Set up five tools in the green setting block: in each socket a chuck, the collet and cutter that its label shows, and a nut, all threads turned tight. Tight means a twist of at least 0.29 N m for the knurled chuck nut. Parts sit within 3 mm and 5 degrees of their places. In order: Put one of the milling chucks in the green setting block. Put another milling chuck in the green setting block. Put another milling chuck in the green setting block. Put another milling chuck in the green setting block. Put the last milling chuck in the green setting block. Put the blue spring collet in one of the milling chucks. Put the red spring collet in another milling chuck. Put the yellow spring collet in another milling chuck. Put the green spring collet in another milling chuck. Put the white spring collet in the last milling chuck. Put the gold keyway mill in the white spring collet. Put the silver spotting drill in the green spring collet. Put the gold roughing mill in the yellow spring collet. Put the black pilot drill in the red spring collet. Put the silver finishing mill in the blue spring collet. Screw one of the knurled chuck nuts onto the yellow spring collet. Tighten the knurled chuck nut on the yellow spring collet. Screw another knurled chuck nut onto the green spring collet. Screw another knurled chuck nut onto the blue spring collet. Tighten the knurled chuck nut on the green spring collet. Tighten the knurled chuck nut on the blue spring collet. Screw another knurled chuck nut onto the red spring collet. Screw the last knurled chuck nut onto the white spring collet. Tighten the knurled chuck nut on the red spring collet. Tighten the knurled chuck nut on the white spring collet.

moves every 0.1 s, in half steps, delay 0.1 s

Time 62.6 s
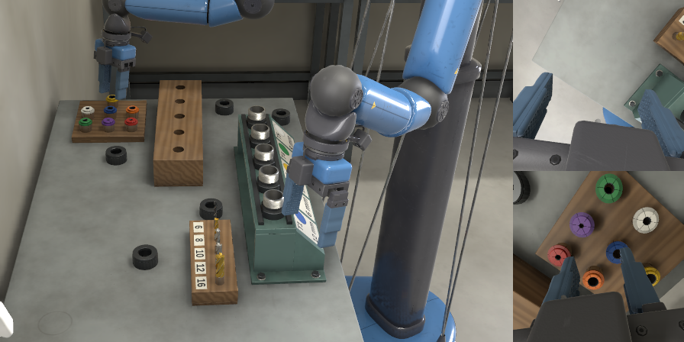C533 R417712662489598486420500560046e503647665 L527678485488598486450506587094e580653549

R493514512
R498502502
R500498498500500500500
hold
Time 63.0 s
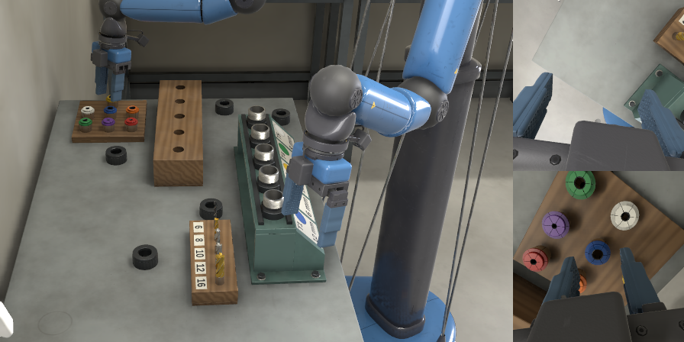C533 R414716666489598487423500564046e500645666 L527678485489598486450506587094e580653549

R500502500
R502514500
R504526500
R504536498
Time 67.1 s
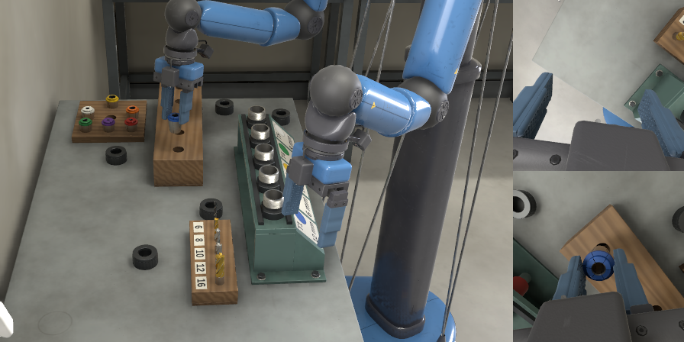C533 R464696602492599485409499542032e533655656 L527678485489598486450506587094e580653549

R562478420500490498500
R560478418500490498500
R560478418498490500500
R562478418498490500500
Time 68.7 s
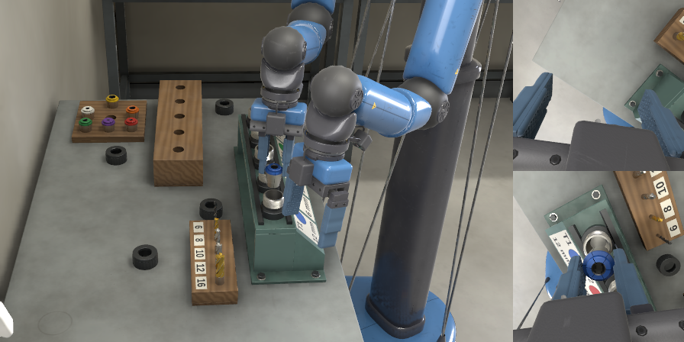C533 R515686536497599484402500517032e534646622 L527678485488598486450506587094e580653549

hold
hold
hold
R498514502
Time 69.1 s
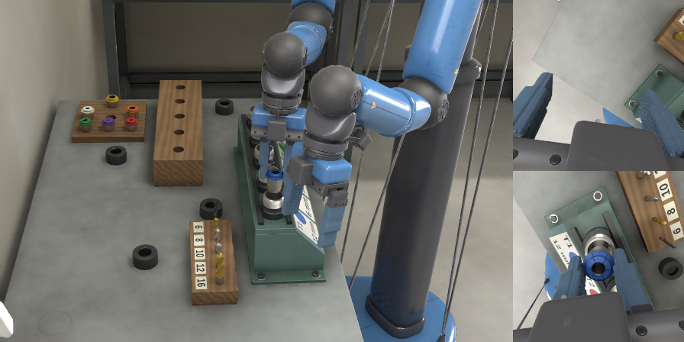C533 R515687536497599483401500517032e534646622 L527678485489598486450506587094e580653549

R498528502
R500534502
R500530502
R500524502
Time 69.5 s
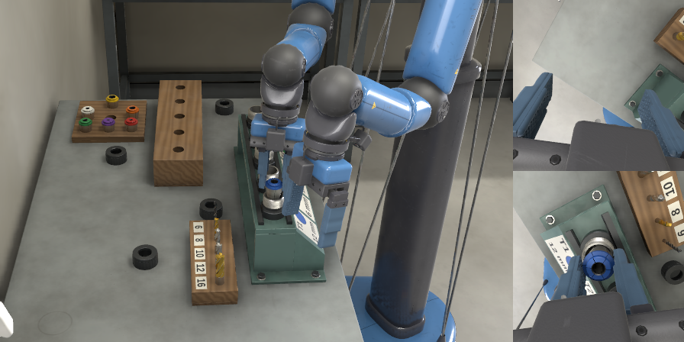C533 R515693536497599483401500517032e534647623 L527678485488598486450506587094e580653549

R500518502500500500510
hold
hold
hold
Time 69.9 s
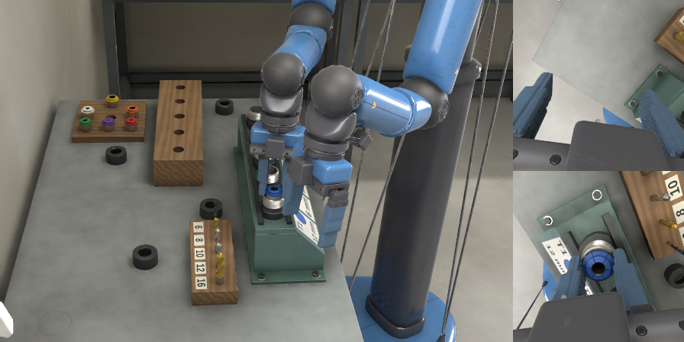C533 R515697536497599483401500517032e534647624 L527678485488598486450506587094e580653549

hold
R500500500
hold
hold
hold
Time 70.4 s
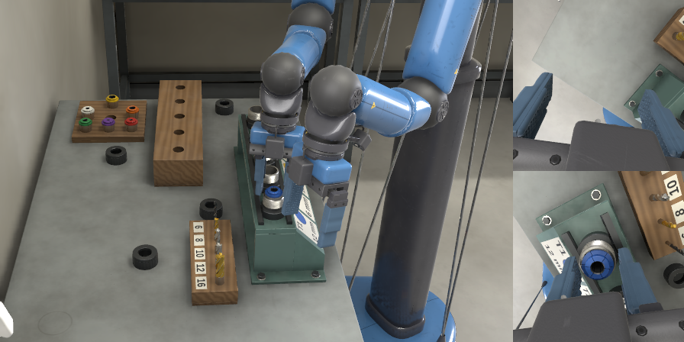C533 R515697536497599483401500517042e534647623 L527678485488598486450506587094e580653549

hold
R498478502
R493460510500502500500
R478466530500504500500
R462484555500506500500
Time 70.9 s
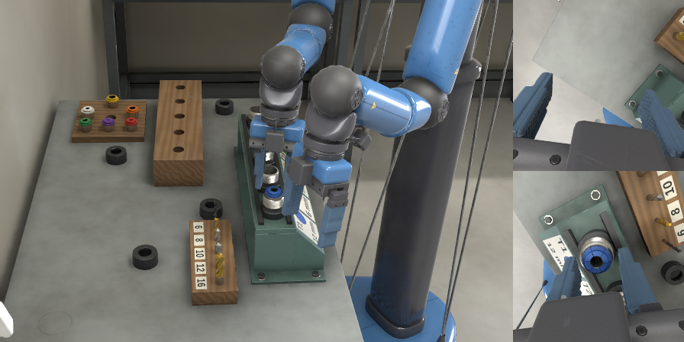C533 R514692537497599483402500517042e534647624 L527678485488598486450506587094e580653549

R447500572500508500500
R438512584500510500500
R436518588500510500500
R438518586500510500500
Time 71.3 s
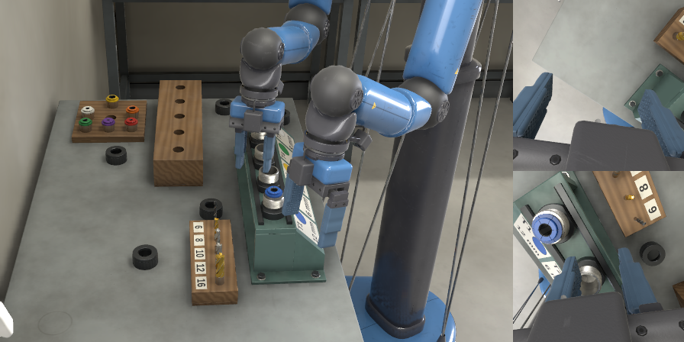C533 R503691552496598483403500523043e533651635 L527678485488598486450506587094e580653549

R438518584502510500500
R438518586502512500503
R438518586500512500500
R436518586500512502500
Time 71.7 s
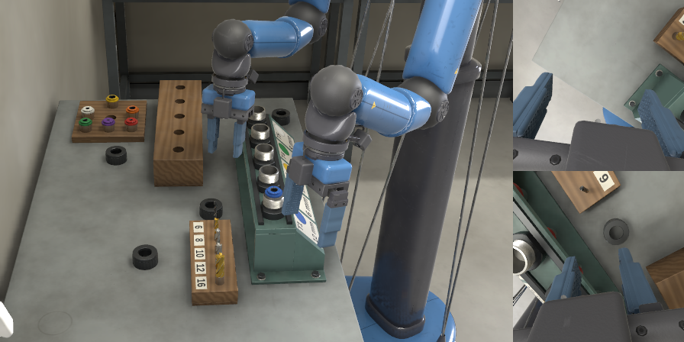C533 R489696571496599484405501531043e533654647 L527678485488598486450506587094e580653549

R436518586502514502500
R438518588502514500500
R438518588500512500500
R436518586500512502500
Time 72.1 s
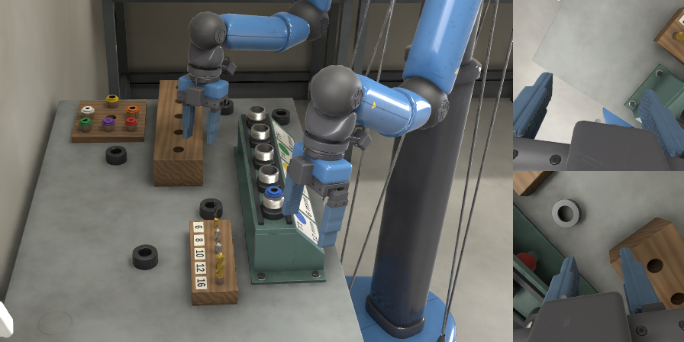C533 R475700591494599484408501540046e535656655 L527678485488598486450506587094e580653549

R436518584502514502500
R438518586502514500500
R436516586500512500500
R434518586500512502500
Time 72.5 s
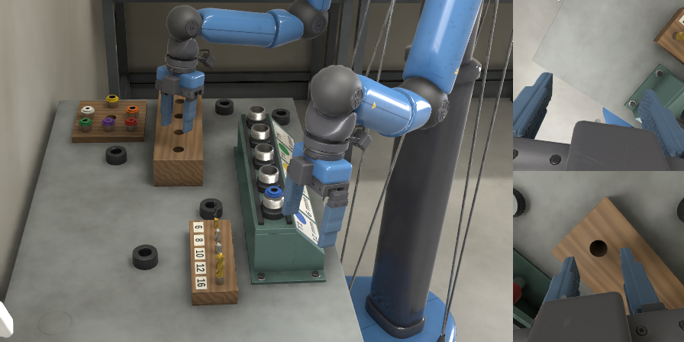C533 R461704610492599485413501549046e535656658 L527678485488598486450506587094e580653549

R434518586502512502500
R436518586502512500500
R436518586502510500500
R436518586502510502500
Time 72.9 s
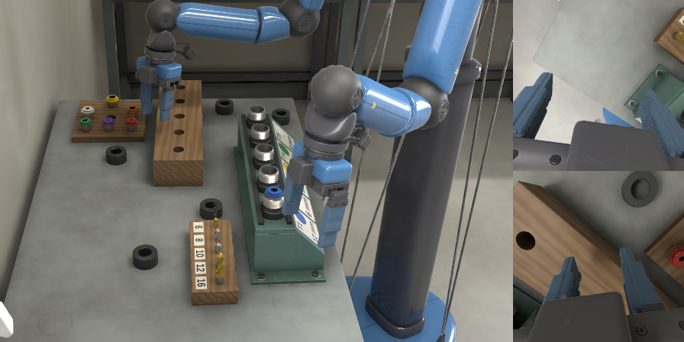C533 R447708629491598485418501557046e529655659 L527678485488598486450506587094e580653549

R436520584502510502500
R442522576500508500500
R458524555500506500500
R476526530502504502500
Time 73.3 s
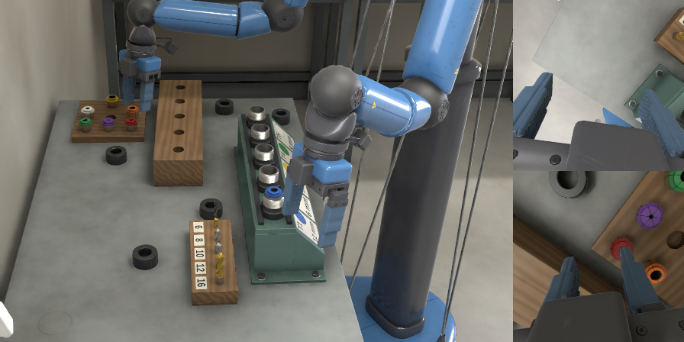C533 R434712647490598486422501562046e519653661 L527678485488598486450506587094e580653549

R489516511502502502500
hold
R500498500
hold
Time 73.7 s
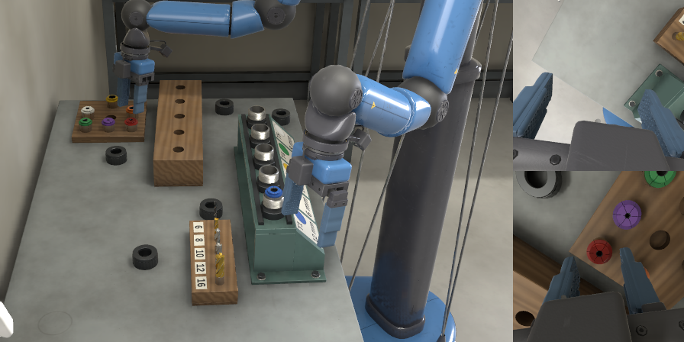C533 R430716652489598486423500564046e517652662 L527678485489598486450506587094e580653549

R500502500
R500514500
R500526500
R500536500
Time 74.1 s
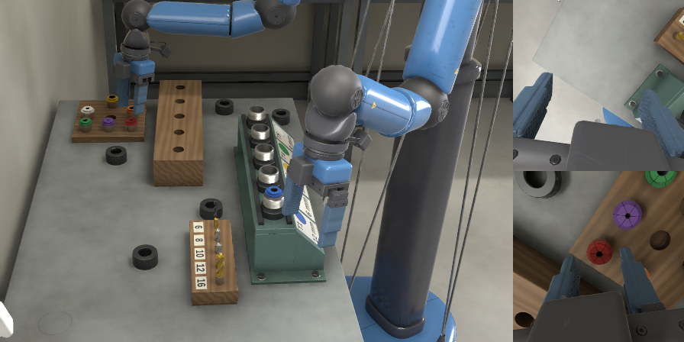C533 R430717652489598487423500564046e517652662 L527678485488598486450506587094e580653549

R500538500
R500532500
R500522500
R500510500
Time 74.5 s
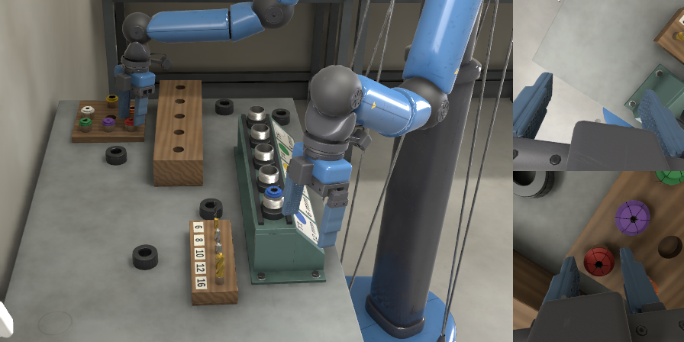C533 R430725652489598486423500564046e515652662 L527678485488598486450506587094e580653549

hold
hold
R500500500500500500475
hold
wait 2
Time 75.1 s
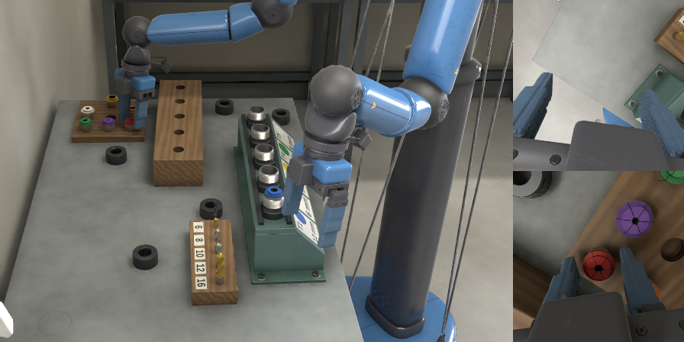C533 R430727651489598486423500564046e515652661 L527678485488598486450506587094e580653549

hold
hold
hold
hold
R502476500
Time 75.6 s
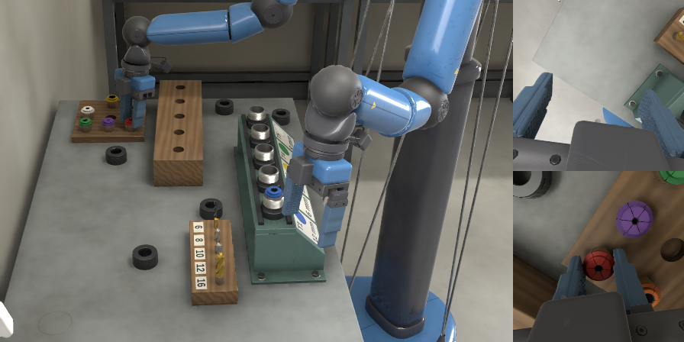C533 R430727651489598486423500564033e515652661 L527678485488598486450506587094e580653549

R504450498
R513430485500498500500
R526422470500496500500
R544428451500496500500
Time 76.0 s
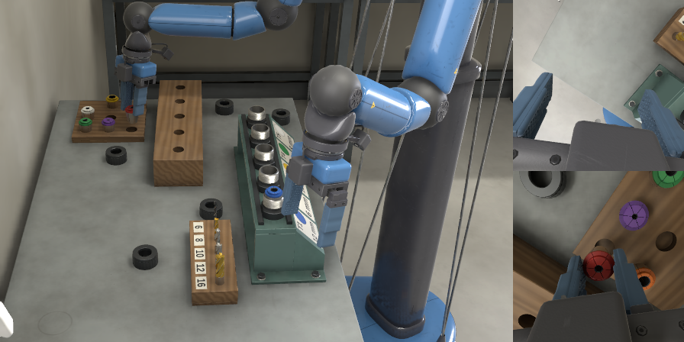C533 R432715649489598487422500563033e518653661 L527678485489598486450506587094e580653549

R555442438500496500500
R561456430500494500500
R563466426498494498500
R565472426498494498500
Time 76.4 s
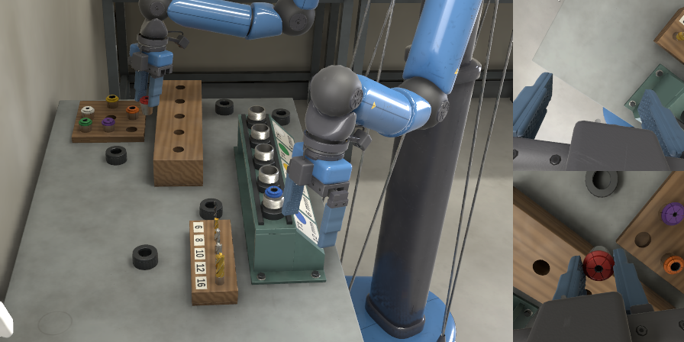C533 R444703635489598487420499560033e527655659 L527678485489598486450506587094e580653549

R567476427500494500500
R568478425500494500500
R568476423498494498500
R566476424498494498500
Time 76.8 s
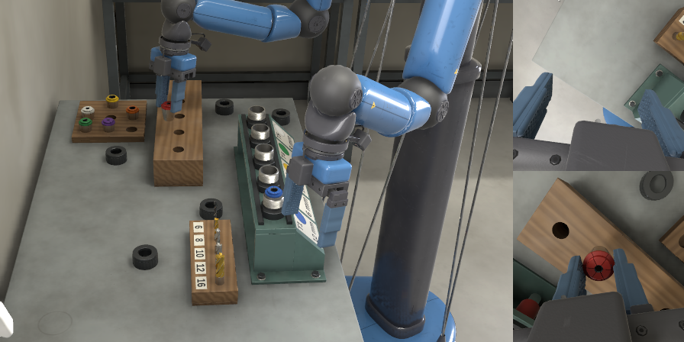C533 R459698619490599486418499557033e536656659 L527678485489598486450506587094e580653549

R566478424498492500500
R566478424498492500500
R566476424500494500500
R568476423500494498500
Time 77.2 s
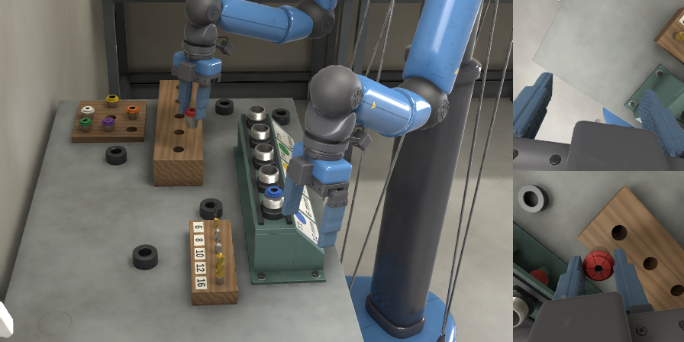C533 R474693602490598485415499552033e539656659 L527678485489598486450506587094e580653549

R568476423498494498500
R566476424498494500500
R566476422498494500500
R566476422500494498500
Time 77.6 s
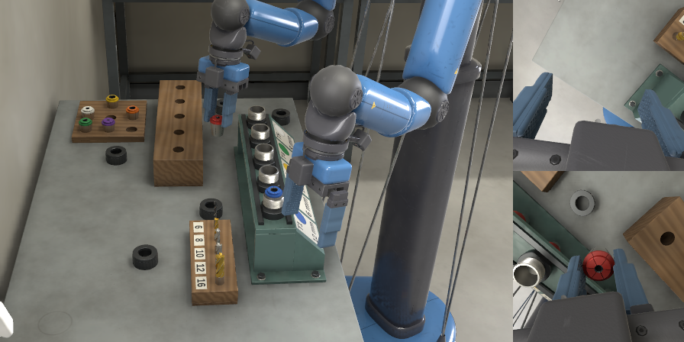C533 R488688586491598485413499549033e538656656 L527678485489598486450506587094e580653549

R566476424500494498500
R568478423498494500500
R568482423498494500500
R563496428500494500500
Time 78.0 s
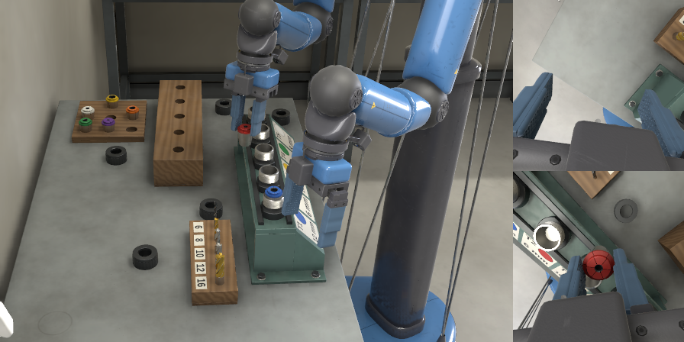C533 R503683569492598485411500545033e537655648 L527678485489598486450506587094e580653549

R555510438
R535522458498498498500
R515526481498498498500
R506518494
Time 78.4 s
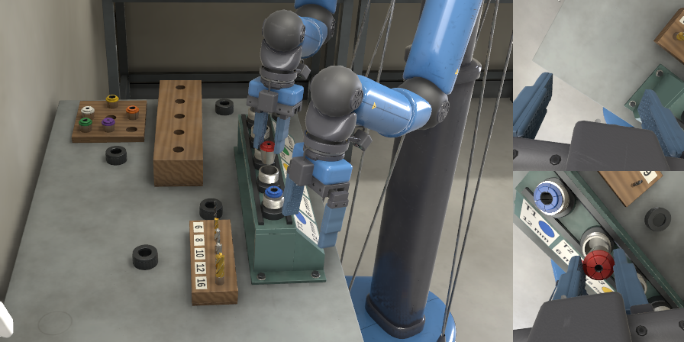C533 R513686557493598484410500543032e537653640 L527678485488598486450506587094e580653549

R502506500
hold
hold
R500512500
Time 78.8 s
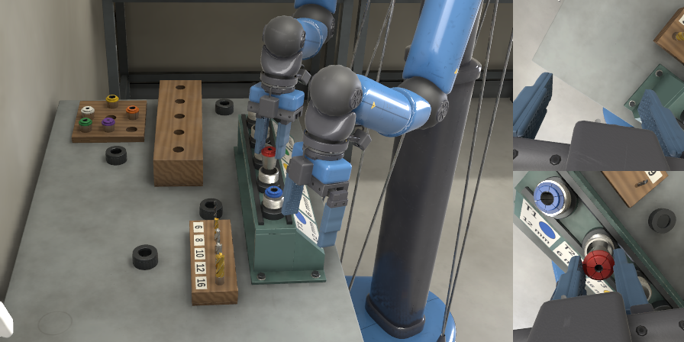C533 R513688557493598484409500542032e537653640 L527678485489598486450506587094e580653549

R500526500502498500500
R498530502
R500528502500500500500
R500522500
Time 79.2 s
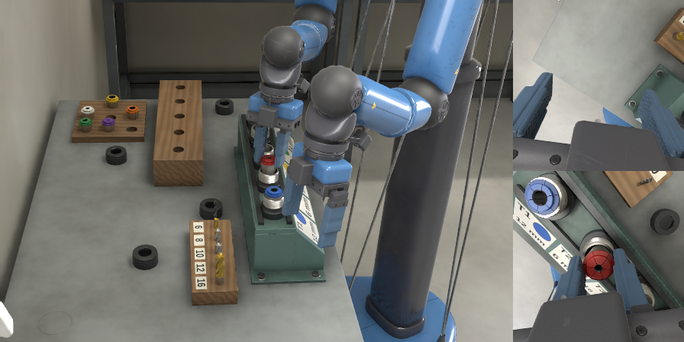C533 R513693557493599485409500542032e537654641 L527678485488598486450506587094e580653549

R500518500500500500510
hold
R500502502
hold
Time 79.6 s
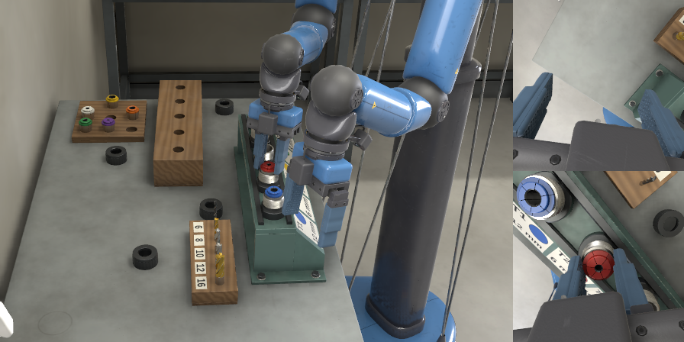C533 R513696557493599485409500542038e538654642 L527678485488598486450506587094e580653549

hold
hold
hold
hold
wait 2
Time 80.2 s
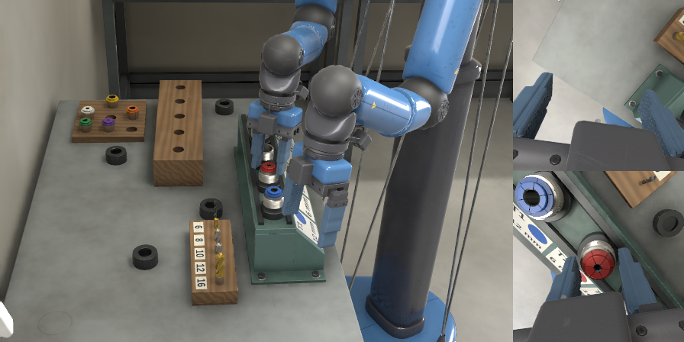C533 R513697557493599485409500542042e538654642 L527678485488598486450506587094e580653549

R502500500
hold
R500500500
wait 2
R500478502
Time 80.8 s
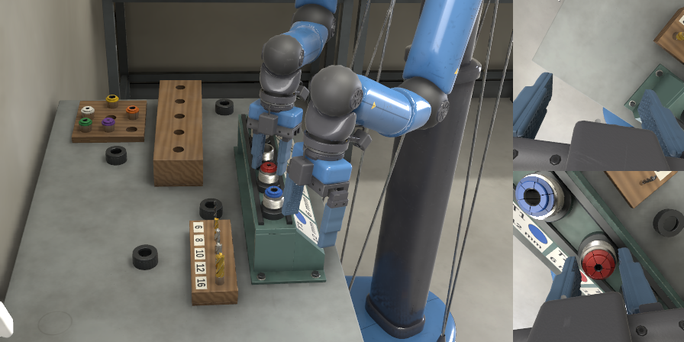C533 R513697557493599485409500542042e538654642 L527678485488598486450506587094e580653549

R496460506
R480466525500502500500
R463482547
R447500566500504500500
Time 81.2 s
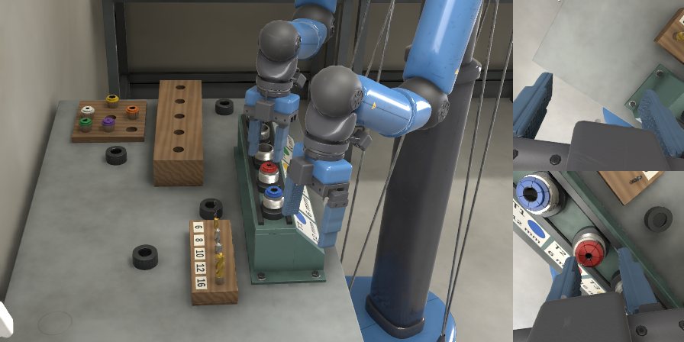C533 R510690561493599485409500542042e537654643 L527678485488598486450506587094e580653549

R438510576
R436516580500504500500
R436516578500506500500
R438518578502506502500
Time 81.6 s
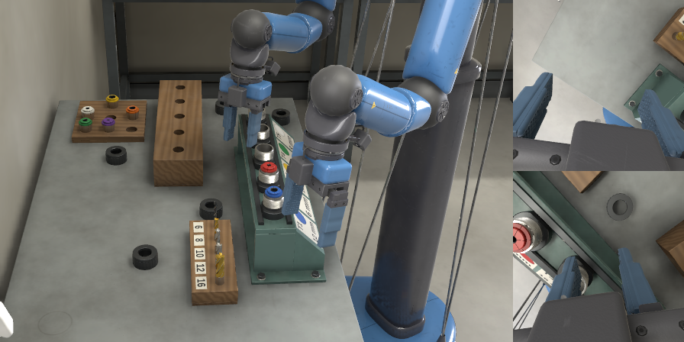C533 R497693578493599485411501545042e538656653 L527678485488598486450506587094e580653549

R438518578502504502503
R436518578500504502500
R436516580500506502500
R436518580502506500500
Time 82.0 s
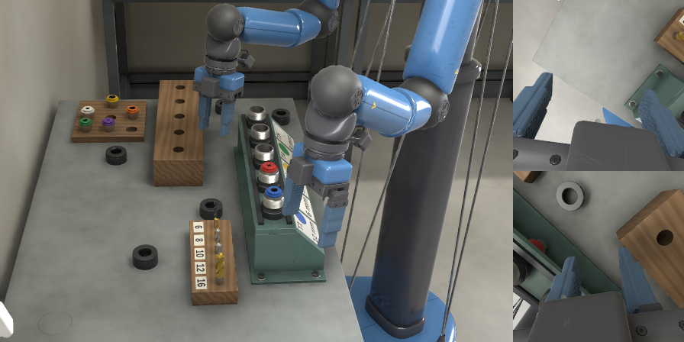C533 R483697595492598485412500548046e541656660 L527678485488598486450506587094e580653549

R434518580502506500500
R434518578500506502500
R436518578500506502500
R436516580502506500500
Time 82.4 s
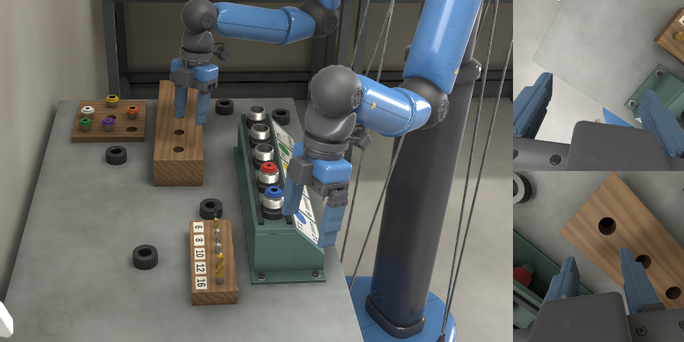C533 R469701613492598485415501552045e542656662 L527678485488598486450506587094e580653549

R434516580502506500500
R434518580502506502500
R434518580502506502500
R434516578500506502500
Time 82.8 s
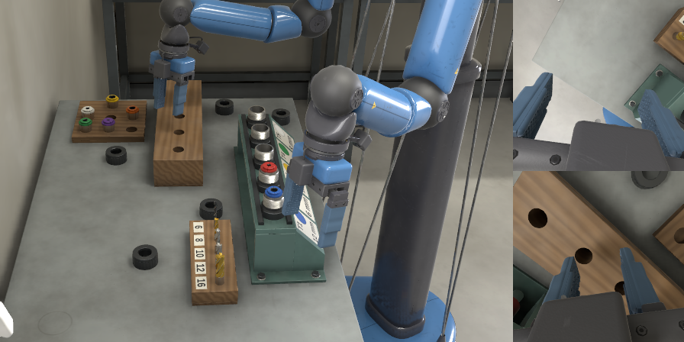C533 R454705631491599486417500556045e537656661 L527678485488598486450506587094e580653549

R434516578500506500500
R436518580502504500500
R434516580502504502500
R434516580502506502500
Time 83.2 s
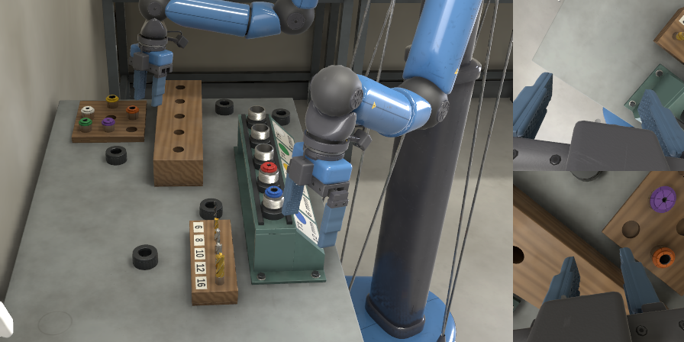C533 R440709648490598486419501559045e527655661 L527678485488598486450506587094e580653549

R434516580502506500500
R434516580500504500500
R436516580500504500500
R438516576502504500500
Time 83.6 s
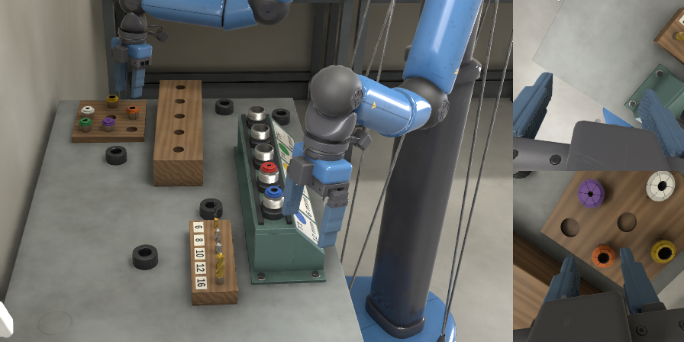C533 R426713666490598486421501562045e513651665 L527678485488598486450506587094e580653549

R443514570502504502500
R456510553
R472506534
R487502517502502500500
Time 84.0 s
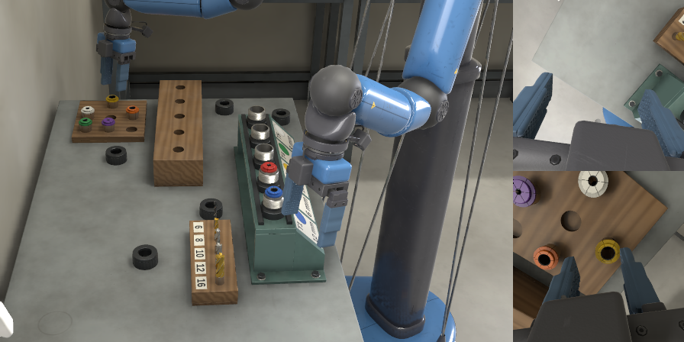C533 R415716680489598486423500563045e499645671 L527678485489598486450506587094e580653549

hold
hold
hold
hold
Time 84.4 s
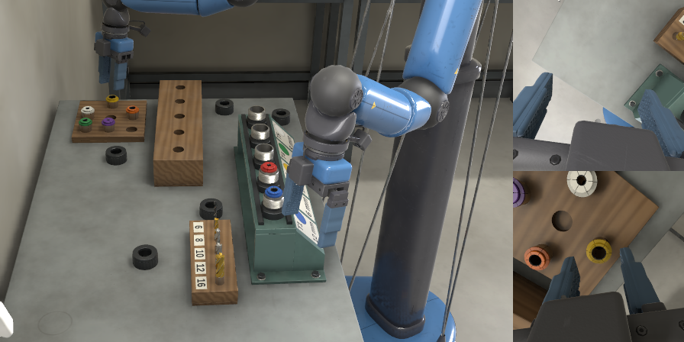C533 R414716681489599487423500564045e497643672 L527678485488598486450506587094e580653549

R500514500
R502530498
R502536498
R500538500
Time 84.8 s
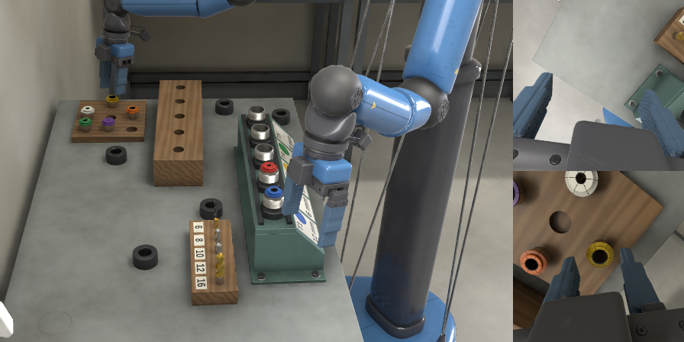C533 R414720681489599487423500564045e496643672 L527678485488598486450506587094e580653549

R500532500
R500522500
R500510500
hold
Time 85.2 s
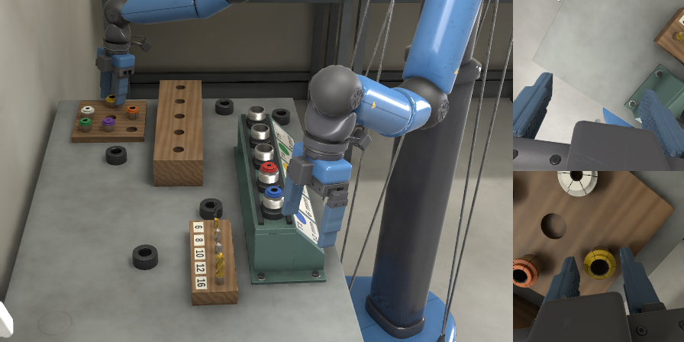C533 R414727681489599487423500564045e494641673 L527678485489598486450506587094e580653549

hold
R500500500498500500475
R500500500
hold
hold
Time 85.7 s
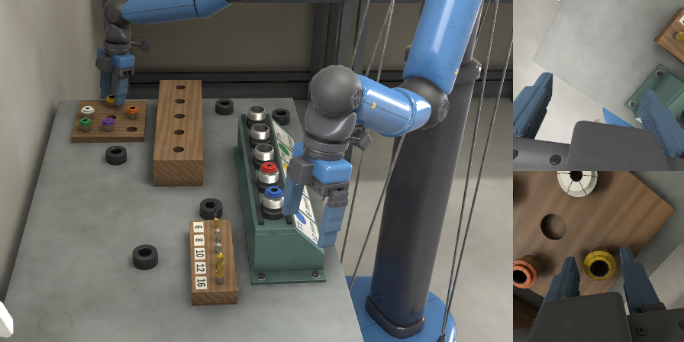C533 R414727681489598486423500564045e493641673 L527678485488598486450506587094e580653549

hold
hold
hold
hold
R502476500
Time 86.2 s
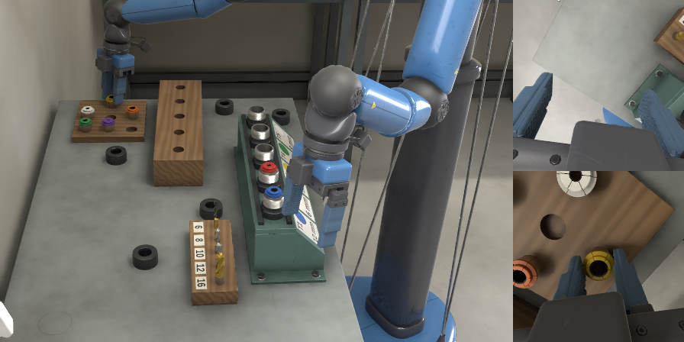C533 R414727681489598486423500564032e493641673 L527678485489598486450506587094e580653549

R504452496
R519438481500498500500
R537434463500496500500
R554444444500496500500
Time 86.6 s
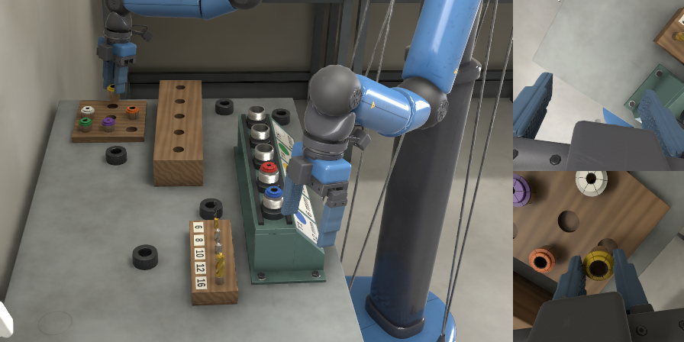C533 R417716678489598486423500563032e499644671 L527678485489598486450506587094e580653549

R563456432500496500500
R569466427500494500500
R569474427500494500500
R569476427498494500500
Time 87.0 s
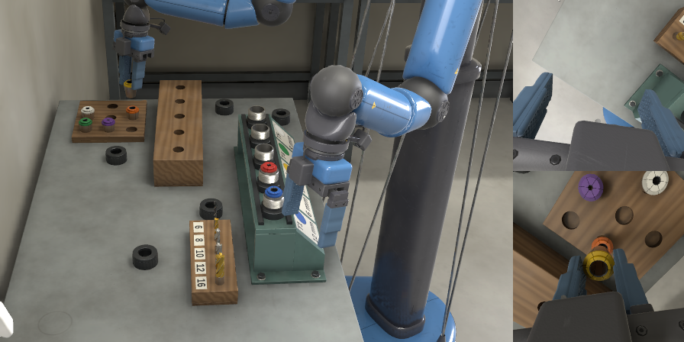C533 R431707663489599487420499561032e515652665 L527678485489598486450506587094e580653549

R570476425498494500500
R570476425498494498500
R572476425500494498500
R572476425500494500500
